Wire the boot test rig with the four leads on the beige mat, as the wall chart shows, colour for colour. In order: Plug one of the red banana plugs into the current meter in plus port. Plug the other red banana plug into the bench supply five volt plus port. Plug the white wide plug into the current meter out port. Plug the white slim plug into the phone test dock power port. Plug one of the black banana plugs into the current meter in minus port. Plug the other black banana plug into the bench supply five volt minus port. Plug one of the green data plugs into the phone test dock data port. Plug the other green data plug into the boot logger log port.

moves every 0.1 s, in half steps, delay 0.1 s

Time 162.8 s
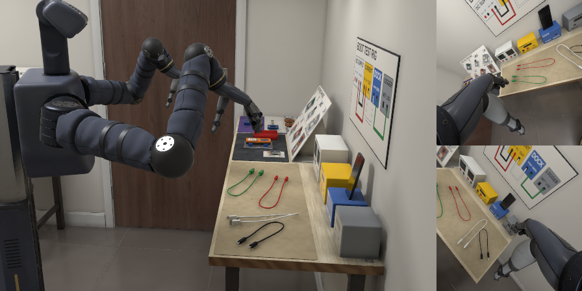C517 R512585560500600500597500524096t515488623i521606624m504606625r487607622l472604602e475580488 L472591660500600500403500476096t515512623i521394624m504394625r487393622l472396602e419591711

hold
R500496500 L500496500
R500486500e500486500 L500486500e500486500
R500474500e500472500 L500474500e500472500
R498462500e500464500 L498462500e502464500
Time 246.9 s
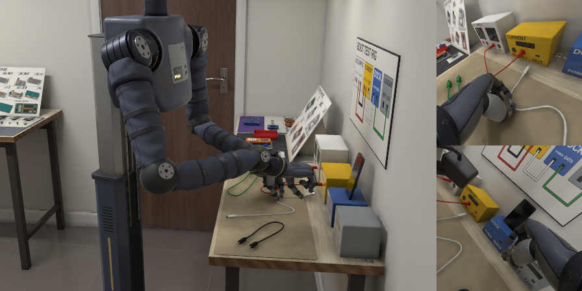C517 R569642583538591514586460533010t515529624i515565626m506543574r490540566l479539559e464605522 L556666631530593480441501420003t517466621i516438623m507457572r490459563l478461558e484616689

Lt499499502i500500502m500500499r500500499l501500499
Lt499496500i500503500m500500497r500500497
L498504502t499496500i500504500r500500497l501500497
R502500500 L498498502t499497500m500500497r500500497l501500497e506498503
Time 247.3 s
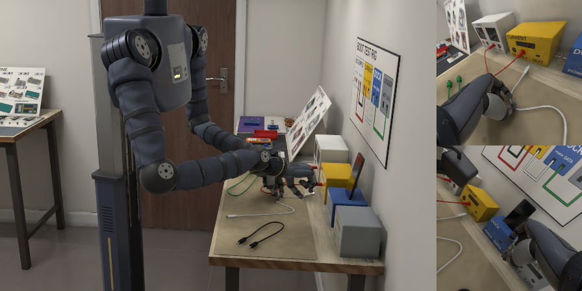C517 R568642583538591514585460533010t515529624i515565626m506543574r490540566l479539559e464605522 L555666631530593479441501419001t517464622i516438624m507457572r490460564l479461558e484616689

L498488502t499500501i500500501m500500497r500500497
L500472502t499502501m500500497r500500497l500500498
L502462502t499511502i499493502m499500502r500500502l500501503
L502460500r500500504
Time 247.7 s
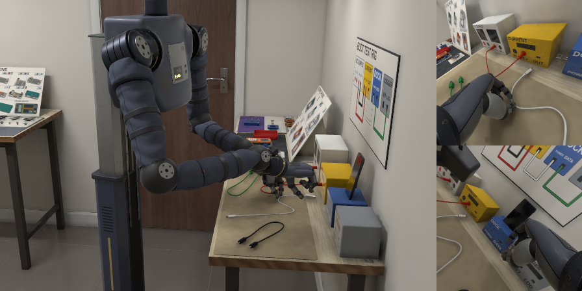C517 R569642583538592514586460533010t515529624i515565626m506543574r490540566l479539559e464605522 L555663631529594480441501419000t516463623i516439624m507457568r490460561l479461555e485616690

L502466498t499507501
L500478498m500500502r500500502
L500488500m500500502r500500502l500500501
Lm500500502
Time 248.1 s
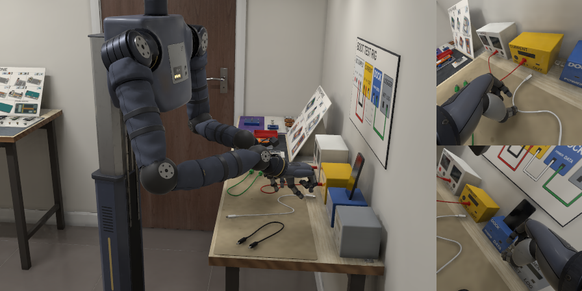C517 R569642583538591514586460533010t515529624i515565626m506543574r490540566l479539559e464605522 L555657631529594480441501419012t515472624i515434626m506457571r490460564l479462558e485616690

Lm500500502l500499501
hold
Lm500499501
L504496500
L510484499500496500500
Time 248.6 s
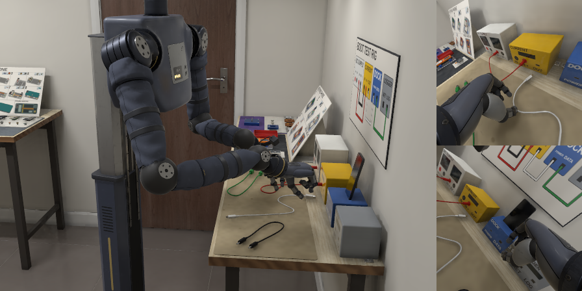C517 R569642583538591514586460533010t515529624i515565626m506543574r490540566l479539559e464605522 L556656631529594480441501419012t515473624i515433626m506457574r490460566l479461559e485615690

L524474500498490498500e521502486
L550470501498482496500
L570478501497476494500
R500500498 L580496500495472494500
